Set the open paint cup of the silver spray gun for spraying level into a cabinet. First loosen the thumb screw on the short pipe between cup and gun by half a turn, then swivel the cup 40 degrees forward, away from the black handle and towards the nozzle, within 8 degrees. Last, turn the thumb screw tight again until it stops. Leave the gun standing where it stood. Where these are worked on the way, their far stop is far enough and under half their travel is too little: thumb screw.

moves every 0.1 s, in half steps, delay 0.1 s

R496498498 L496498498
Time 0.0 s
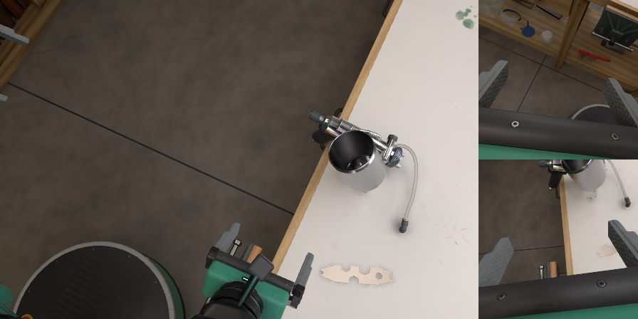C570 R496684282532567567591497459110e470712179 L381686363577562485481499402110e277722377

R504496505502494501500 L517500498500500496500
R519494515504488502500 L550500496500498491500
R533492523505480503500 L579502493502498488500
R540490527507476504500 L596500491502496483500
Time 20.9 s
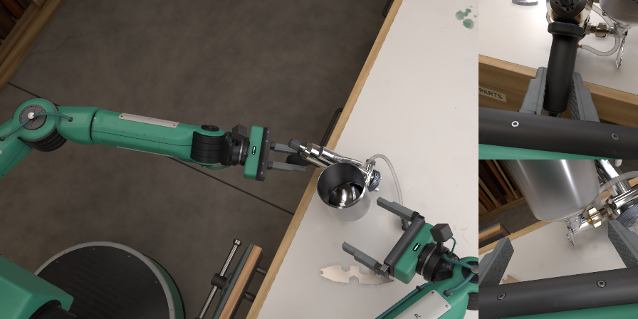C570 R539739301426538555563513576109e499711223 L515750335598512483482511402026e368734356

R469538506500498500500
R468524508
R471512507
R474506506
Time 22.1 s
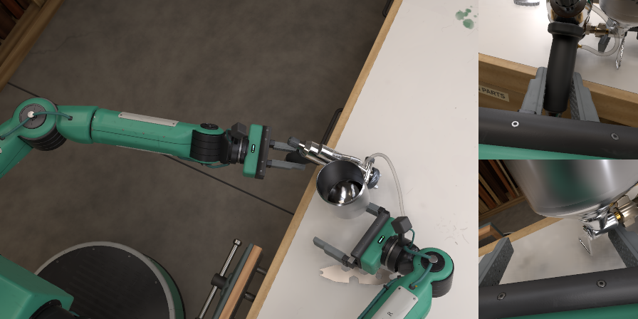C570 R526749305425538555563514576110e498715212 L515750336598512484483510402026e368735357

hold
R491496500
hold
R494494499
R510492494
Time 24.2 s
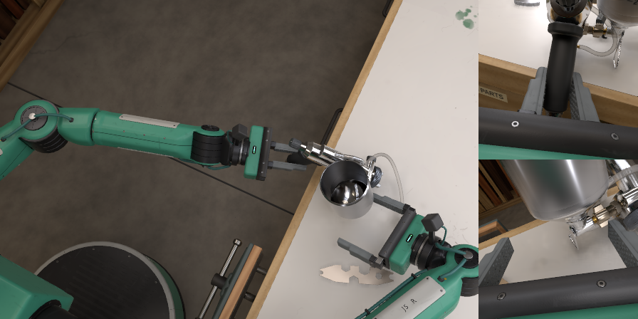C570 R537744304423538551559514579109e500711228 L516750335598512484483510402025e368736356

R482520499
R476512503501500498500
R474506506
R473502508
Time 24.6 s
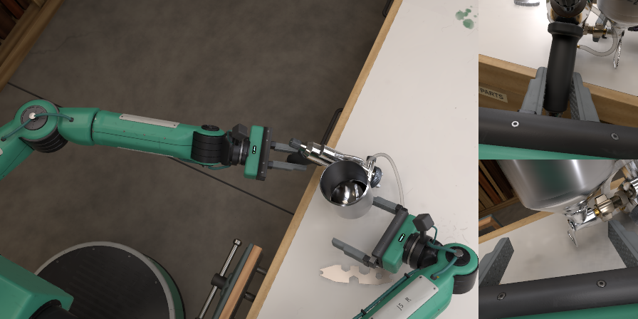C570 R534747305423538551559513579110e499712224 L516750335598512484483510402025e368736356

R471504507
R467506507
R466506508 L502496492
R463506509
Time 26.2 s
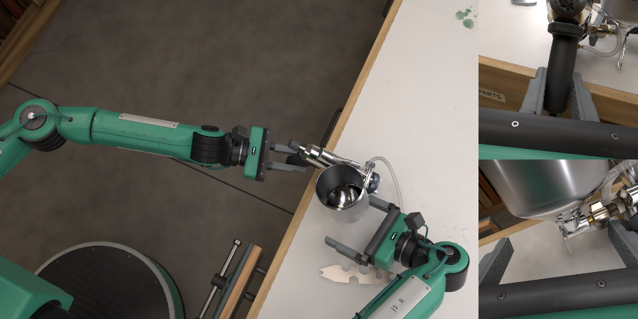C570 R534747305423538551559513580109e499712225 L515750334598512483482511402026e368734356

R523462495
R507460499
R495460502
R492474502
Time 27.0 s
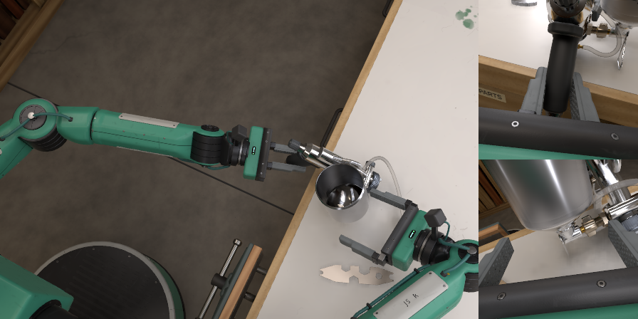C570 R538739305423538551559513580109e499709229 L515750334598512483482511402026e368734356

R477524476500514500500
R478530478500512500500
R483528493
R482520504
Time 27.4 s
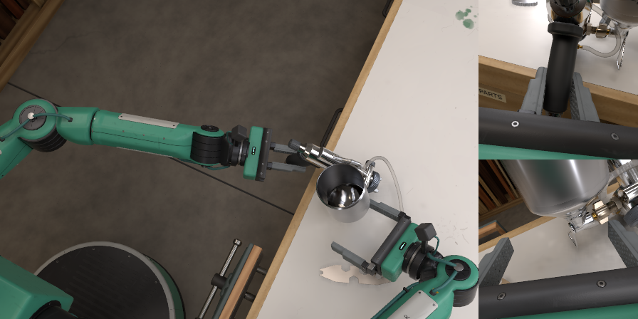C570 R534745302426538556564513575109e498713217 L515750334598512483482511402026e368735356

R477512505
R479504505
R486502501
hold
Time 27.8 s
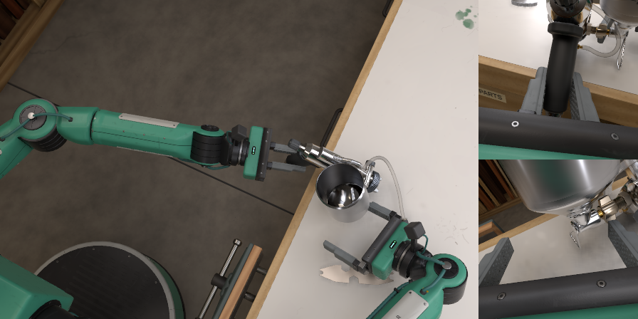C570 R531747303427538556565513575109e498714214 L515750334598512483482511402026e368735356

R493498501
hold
hold
R486500501
R479502505
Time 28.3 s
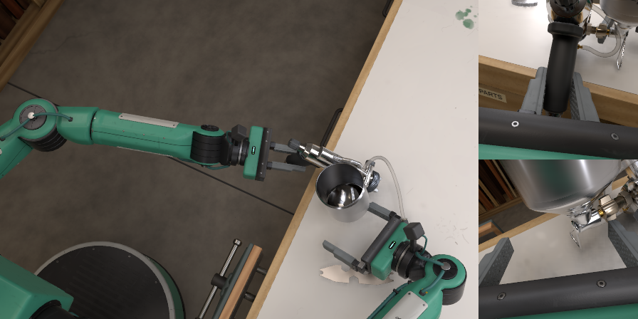C570 R531747303427538557565513575109e498715214 L515750334598512483482511402026e368735357

R473502508
R470504509
R476502507
R485496503
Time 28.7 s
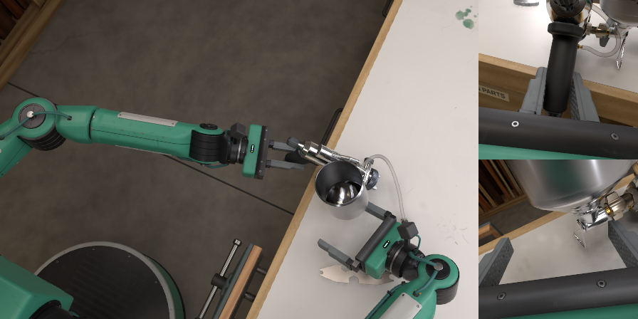C570 R528748304427538557566514574110e497716211 L515750335598512484482511402026e368735357

hold
hold
R503490490 L498496492
R514486483
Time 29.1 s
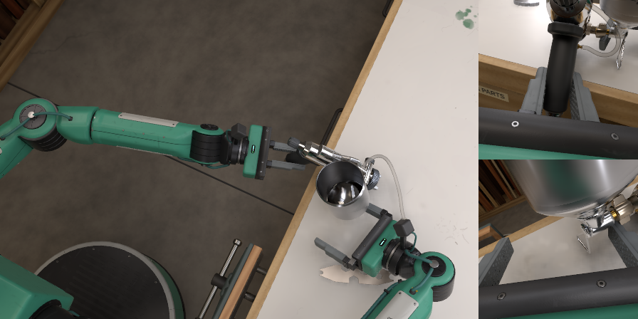C570 R528748304427538557565514575110e497716211 L515750335598512484482511402026e368735357

R520484481
R518482485
R510486490 L491496500
hold
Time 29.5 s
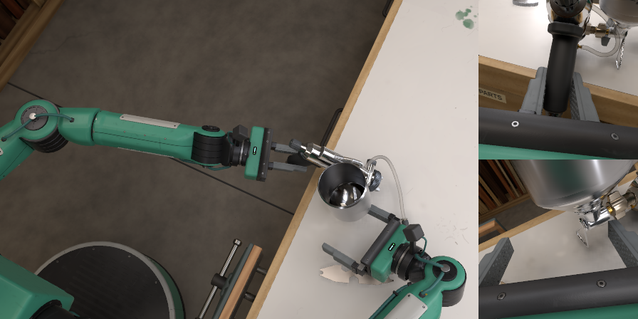C570 R532746301426538556564514575109e498714214 L516750335598512484482511402026e368735356

hold
hold
hold
R496496500
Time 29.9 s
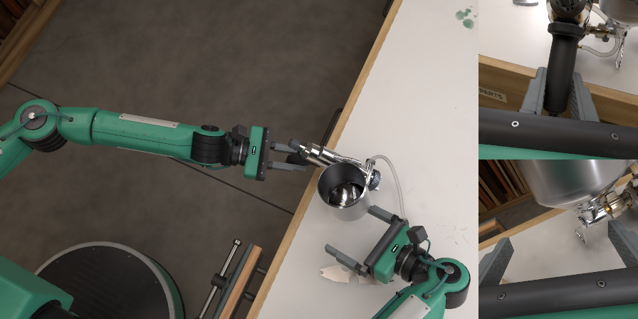C570 R532746301426538556564513575109e498715214 L515750335598512484482511402025e368735356

hold
hold
R496498500
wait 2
R496496498
R500496500500496500500
R507498504501488498500
R506500510501488498500
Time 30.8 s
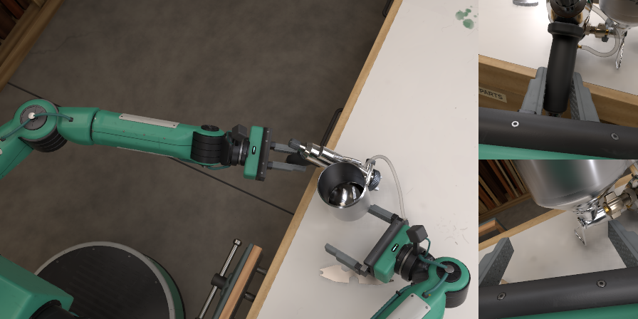C570 R533746301425538555563513577109e499713218 L515750335598512484482511402025e368735356

R498500512
R489500508500498500500
R482498504
R477500504
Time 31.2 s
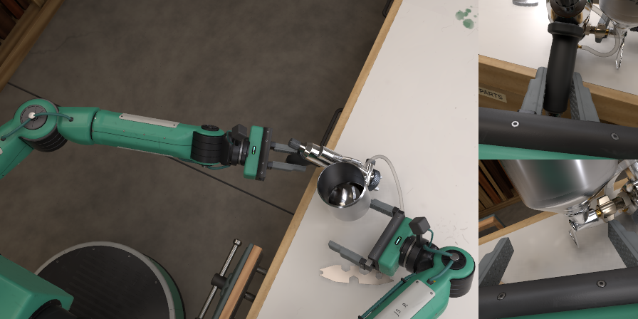C570 R533747303423538551559513580110e499712221 L515750335598512483482511402026e368735357

R471504502
R467506502
R464506503
R462508507
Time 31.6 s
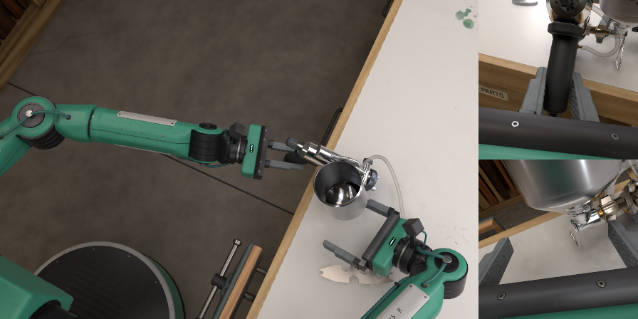C570 R530747303425538554562511578109e498714215 L514750336598512483482511402026e367734358

R461510508
R463508505
hold
R490494497
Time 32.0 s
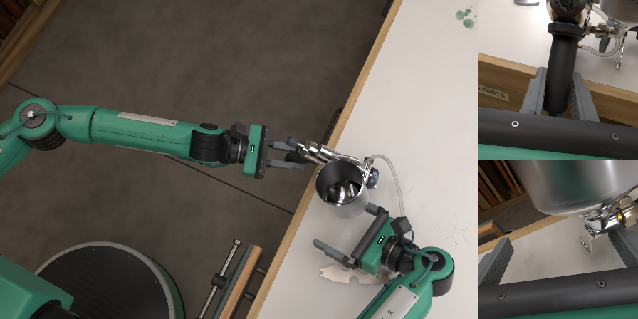C570 R525749304424538552560513579110e498715213 L515750335598512483482511402026e368735357

hold
hold
R506490489
R520488481
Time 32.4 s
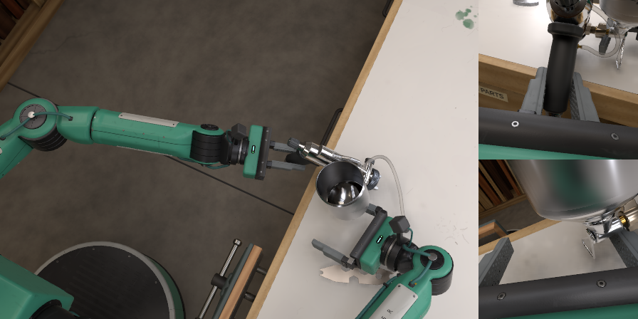C570 R525749304423538551560514579110e498714214 L515750335598512483482511402026e368735357

R528486479
R526484482
R522486489
R519488495
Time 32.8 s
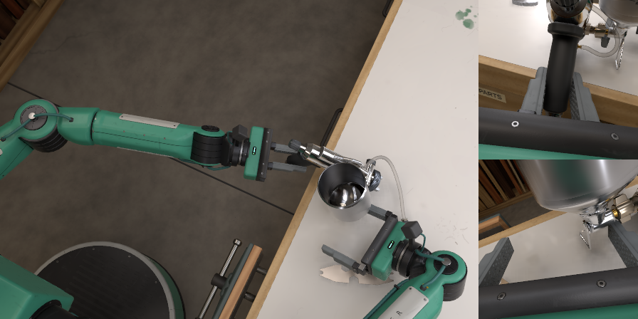C570 R531747301423538551559513580109e498713218 L516750334598512484482510402026e368735356

R510492499
hold
hold
hold
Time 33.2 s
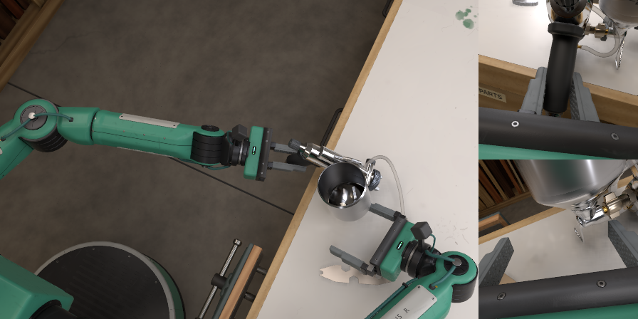C570 R533746301423538551559513580109e499712220 L516750334598512483482510402025e368735356

hold
R496498498
R497498496
hold
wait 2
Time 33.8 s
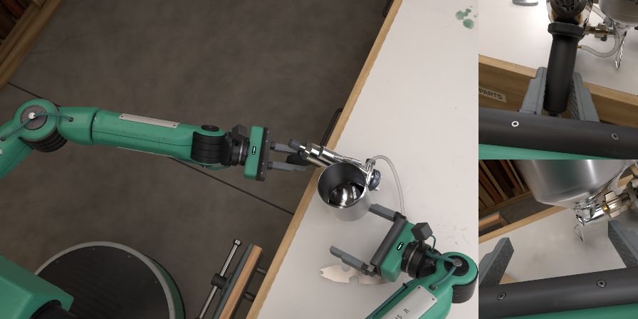C570 R534746300423538551559513580109e499712220 L516750334598512483482510402025e368735356

R495498509
R495498518
R492498518
R491498511
R485500506
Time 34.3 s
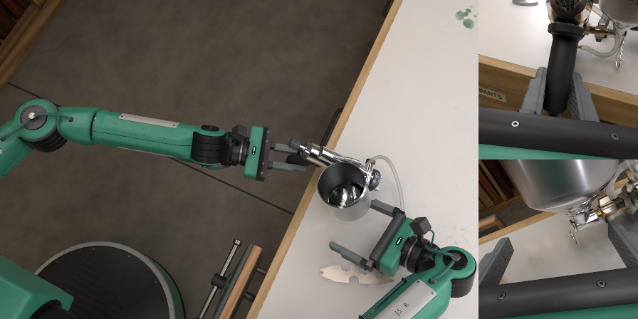C570 R533747304423538551559513580109e499711222 L516750335598512483482510402025e368735356

R482500504
R479502505
R477502504
R480502503
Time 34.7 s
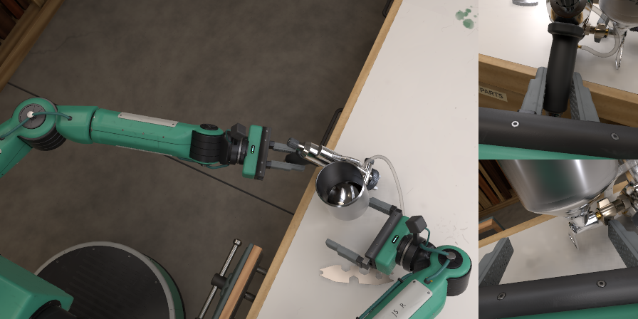C570 R532747304424538553560512579110e499712220 L515750335598512483482510402026e368734357

R483502502
hold
hold
R477504504
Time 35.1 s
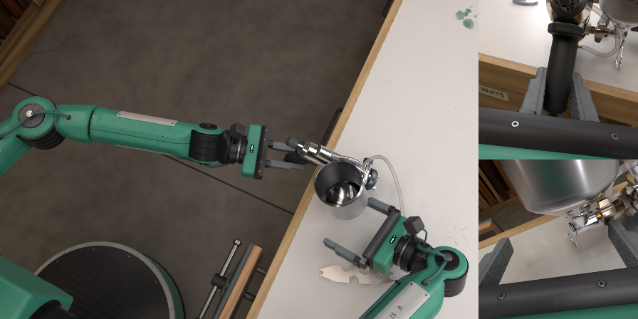C570 R531747304425538553561512578110e499712219 L514750335598512483482510402026e367734357

R474508506
R475508504
hold
hold
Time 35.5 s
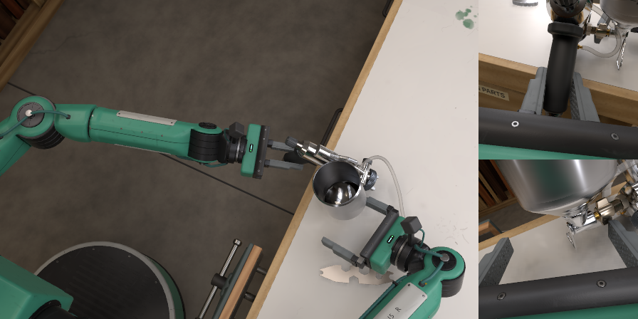C570 R530748305425538555562511577110e498713217 L514750336598512483481511402026e367734358

R478502502
hold
R472506501
R465508501
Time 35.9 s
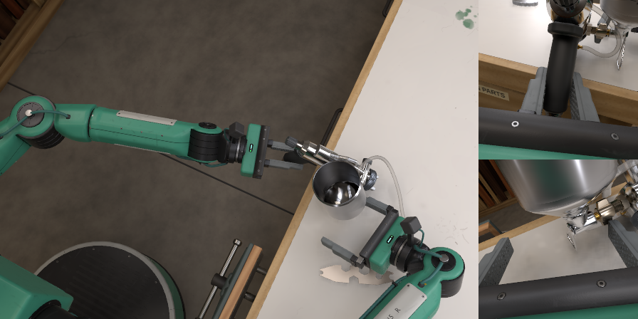C570 R530747305426538555563511577110e498713216 L514750336598512483481511402026e367734358

hold
R471504502
hold
hold
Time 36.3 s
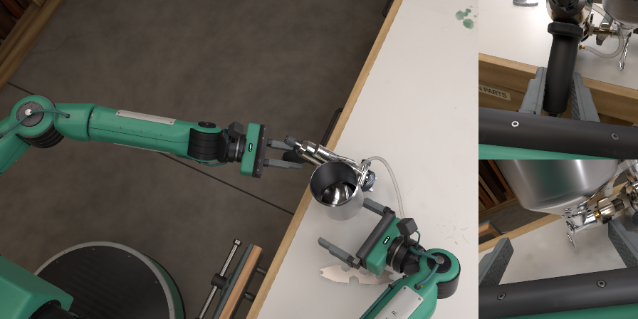C570 R529748305426538555563511577110e498714215 L514750336598512483481512402026e367734358

hold
R481496501
R485492498
R482494499
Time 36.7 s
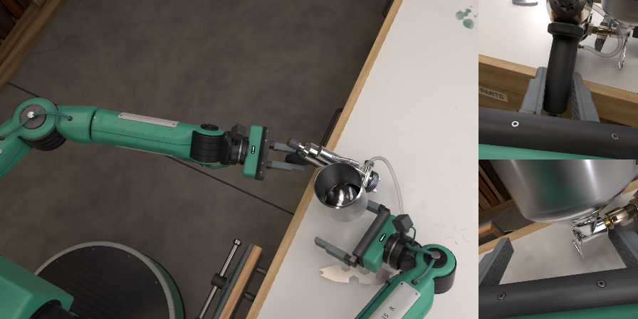C570 R526749305424538552560513579110e498713215 L515750335598512483482511402026e368735357

R481496501
R484496500
hold
hold
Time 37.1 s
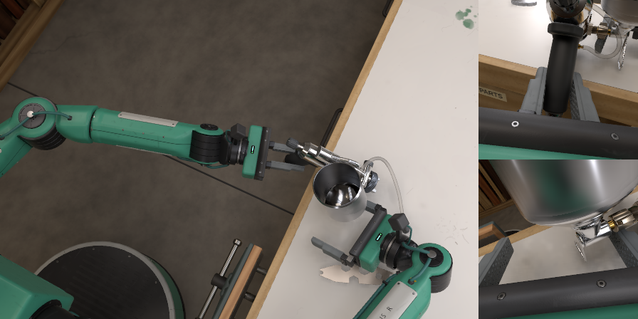C570 R525749305424538552560513579110e498714214 L515750335598512482481511402026e368734357

R508492493
R526490489
R543484485
R548478483
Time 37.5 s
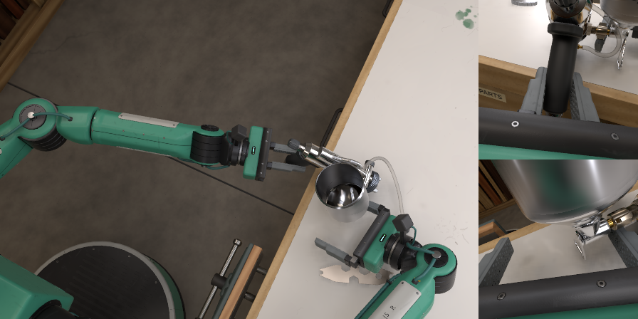C570 R529748304423538551559513580109e499712220 L516750334598512483482511402026e368735356

R539472487
R523466495
R507460499
R496460503
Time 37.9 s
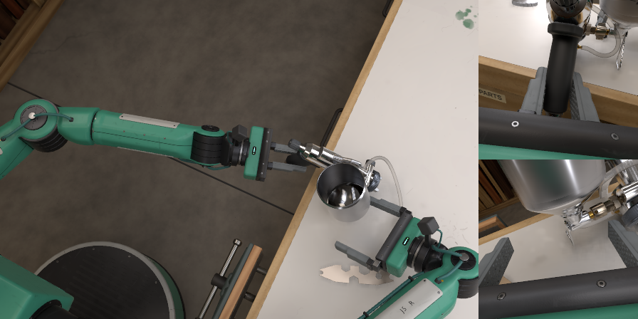C570 R537743303423538551559513580109e499710226 L516750334598512483482511402026e368735356

R492474502
hold
hold
hold
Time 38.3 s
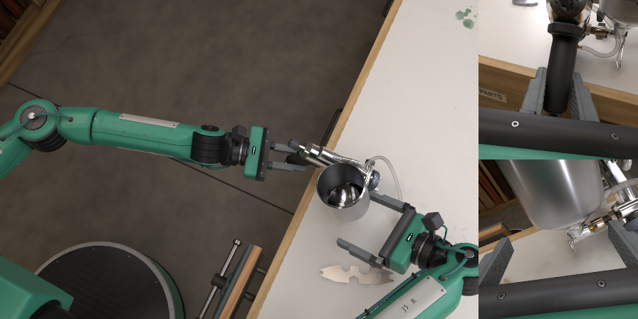C570 R536739303423538551559513580109e499709226 L515750335598512483482511402026e368735356

R480486503500502500500
R466480508
R462486511500502500500
R469498510
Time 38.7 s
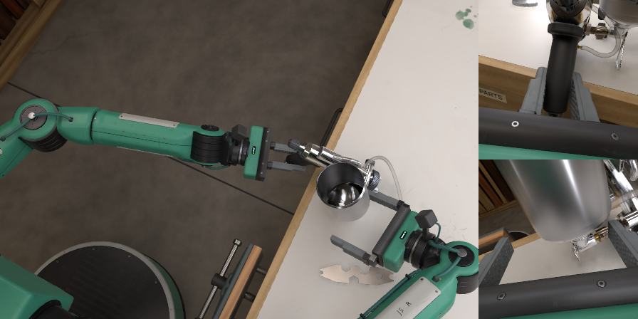C570 R532736305423538552560513579109e498708221 L515750335598512483482511402026e368735356

R479506505
R489510499
R497510496
R502510496
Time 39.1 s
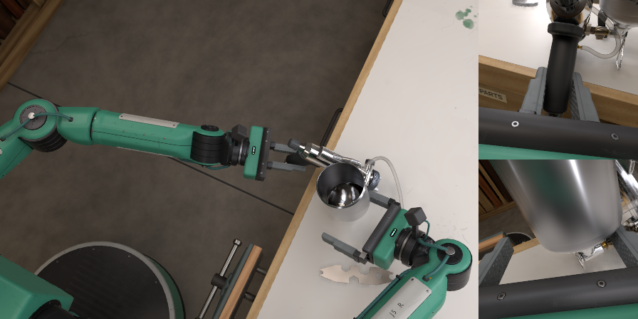C570 R529738306423538552560513579109e498709219 L515750335598512483482511402026e368735356

R503514495
R506516494
R507520492
R508524493495502502500
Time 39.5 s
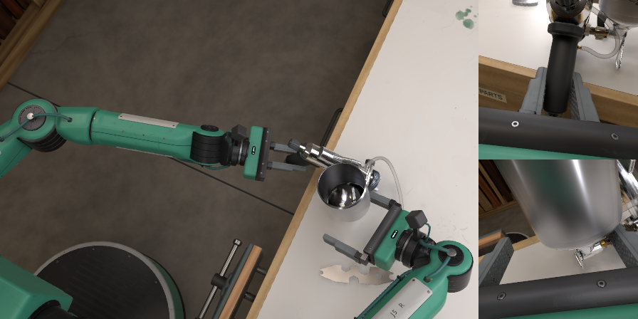C570 R531739305423537553560510580109e498710220 L515750334598512483482511402026e369734356

R506528494
R500526496
R495516497
R492510498
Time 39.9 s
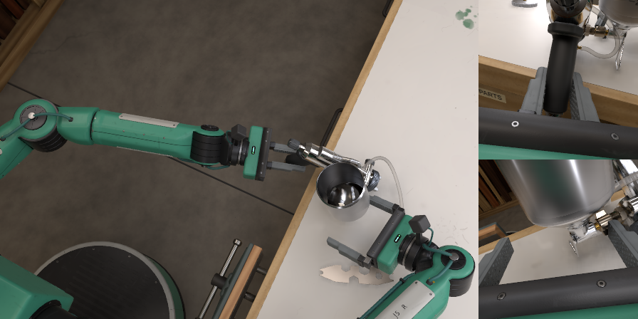C570 R533744304424537553561512579110e499711220 L515750335598511483482510402026e368735357

R489510499
R488510500
R486510501
R487508502
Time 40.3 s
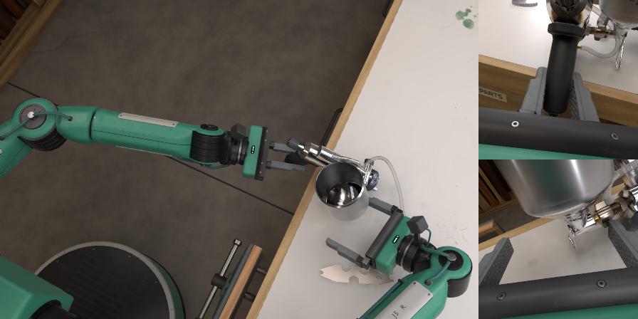C570 R532746304424538553561513578110e499712220 L515750335598511483482510402026e368735357

R497500496
R509492491
R526474487
R536460485
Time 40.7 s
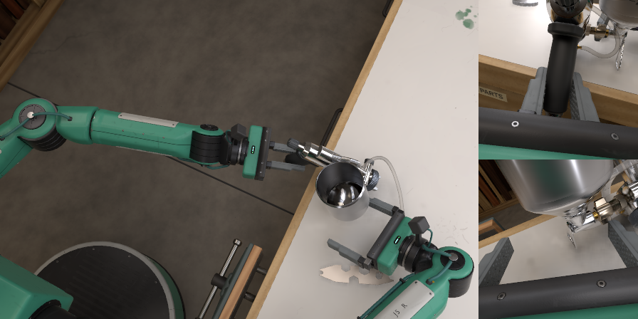C570 R535745303424538552560513579109e499711223 L515750335598512483482511402026e368735357

R532452488
R524456490
R511470492
hold
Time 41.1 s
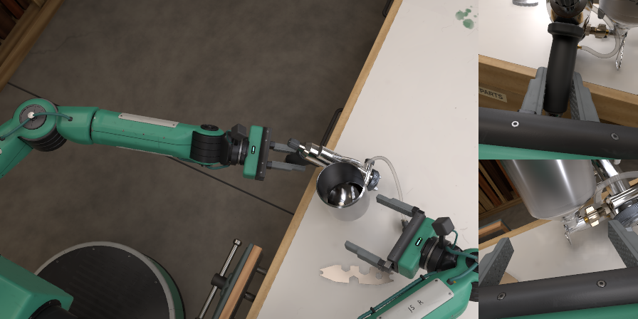C570 R541737301423538552560513579109e499709230 L515750335598512483482511402026e368735357

hold
hold
hold
Re499496513
Re500488521
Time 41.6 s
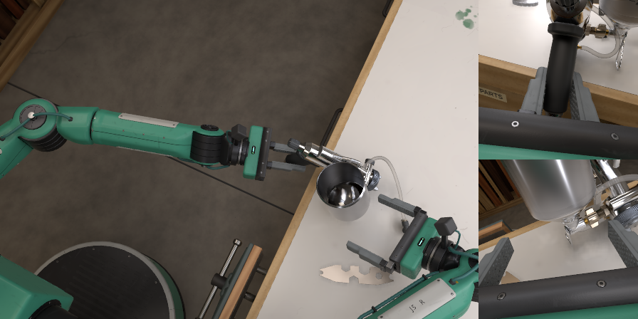C570 R541737301423537552560513579109e499709230 L515750335598512483482511402026e368735357

Re500484525
hold
R496496498
hold
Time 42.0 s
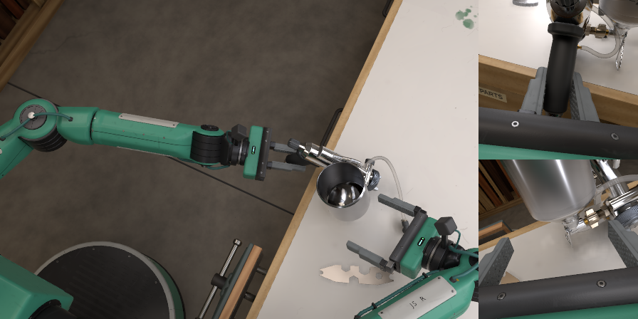C570 R541737301423537552560513579109e499706232 L515750335598512483482511402026e368735356

R496498498
hold
hold
R490490501496510495500
R483484502491520488500e486470442
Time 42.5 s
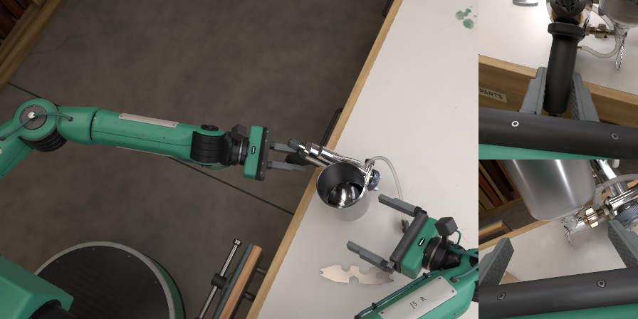C570 R541737302425539553562514577109e498705230 L515750335598512483482511402026e368735357

R478478499488526484500e479466422
R478478499486530483500
R478478502486530483500
R480476503486530483500
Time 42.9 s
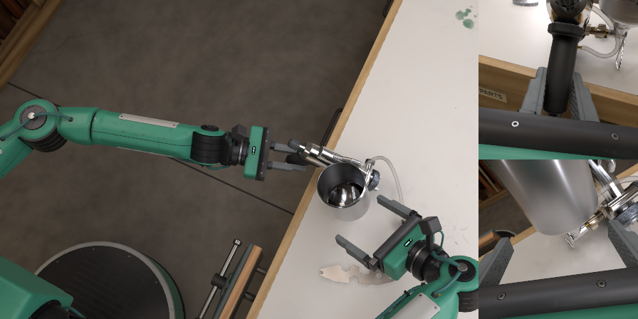C570 R537733302442552563578512562109e493699211 L515750335598512484482511402026e368735356

R480476503485530482500
R479476500486532481500
R479474500487532482500
R479474500487530482500
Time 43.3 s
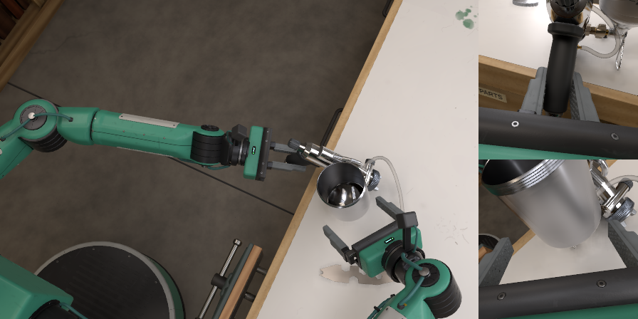C570 R534728302465564568591506541109e486693199 L515750335598512484482511402025e368735356

R483478502489530483500
R484478505494532483500e453436481
R484480507498534483500
R485480510501534482500
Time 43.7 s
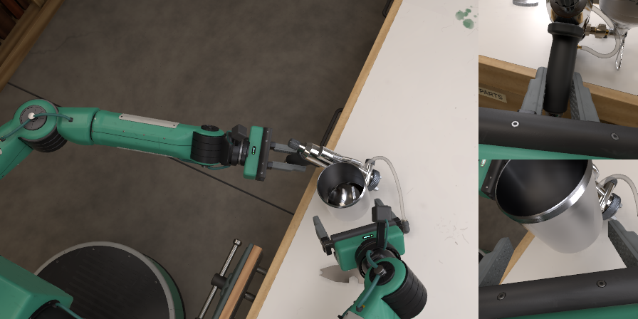C570 R531724304490571570598496519109e476680194 L515750335598512484482511402025e368735356

R489482512503534481500
R491482513505532482500
R491482513505532482500
R491484513506532481500
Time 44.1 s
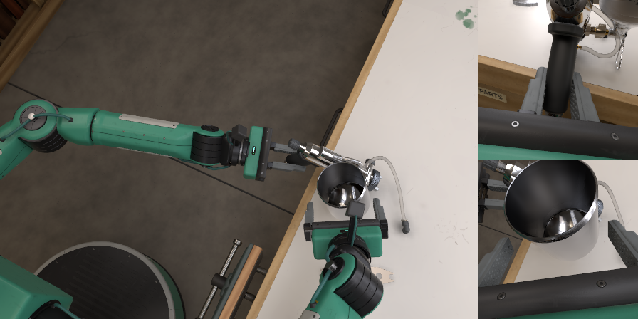C570 R529721306515568572598483495109e465667193 L515750335598512484482511402025e368735356

R493488517506532481500
R499494522507530483500
R508506534505526487500
R515518538503518490500
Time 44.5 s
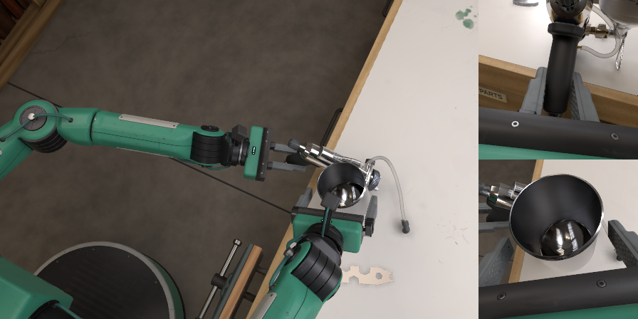C570 R529720312538562569592472473109e455653204 L515750334598512484483511402025e369735356

R511516526501510494500
R502504508
hold
R496496498500500500496
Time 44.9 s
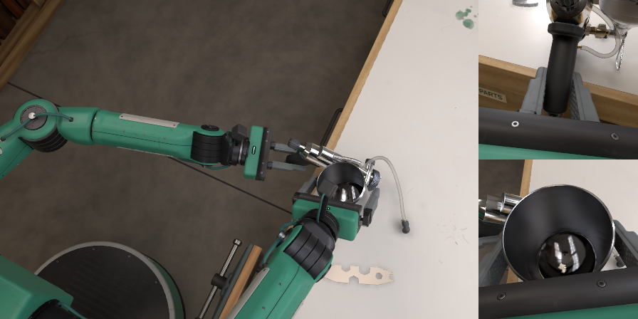C570 R531723315543560567590470469109e455650211 L515750335598512484482511402025e368735356

hold
R497498501500500500496
R496496498
R496496498500500500496
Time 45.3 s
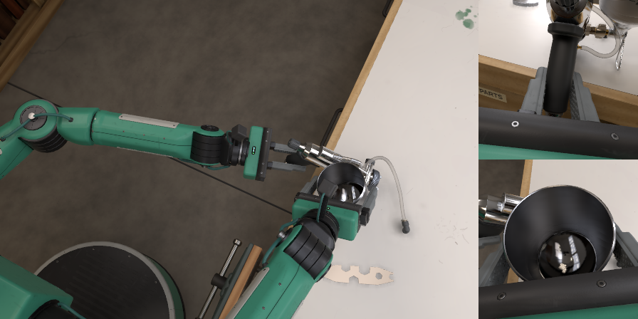C570 R531723315543560567590470469101e455650211 L515750335598512484482511402025e368735356

hold
R496498498500500500496
hold
R496496498501500498496
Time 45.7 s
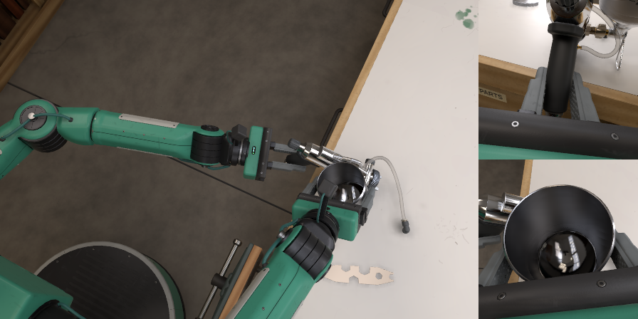C570 R531723315543560567590470469093e455650211 L515750335598512484482511402025e368735356

hold
R497496501500500500496
hold
R496498500500500500496
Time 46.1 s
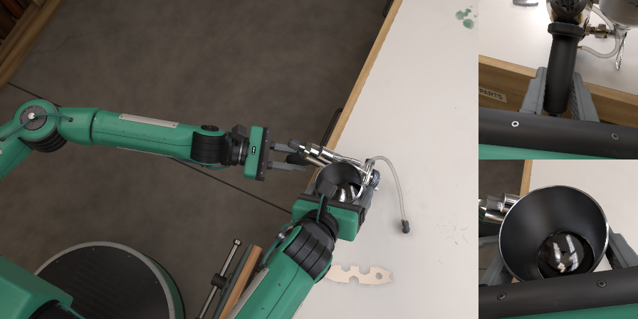C570 R531723315543560567590470469086e455650211 L515750335598512484482510402025e368735356

hold
hold
hold
R504496497504500509500
R510494494506500517500
